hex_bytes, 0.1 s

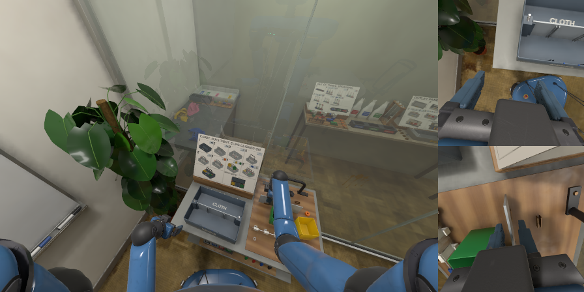R 307 859 412, 0 100 0, 32 0 95, 28. L -230 756 234, 9 90 42, 92 9 -39, 94. Base. Camera 994, 0 71 71, 100 0 0

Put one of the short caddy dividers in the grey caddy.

800800800800800800FF8800800800800800800000800800800
